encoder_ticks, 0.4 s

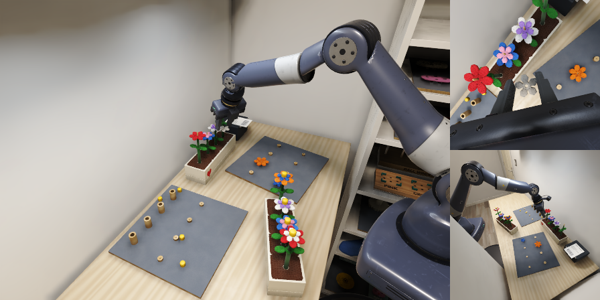R joints -7 58 51 -10 50 25, 741 56 227, 37 -9 -92, -23 -97 0, 37. Torso joints 580. Base. Camera 86 654 733, 60 -56 -57, -68 -73 -1
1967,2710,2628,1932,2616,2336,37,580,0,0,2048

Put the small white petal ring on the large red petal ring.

1919,2806,2395,2002,2738,2167,27,580,0,0,2048
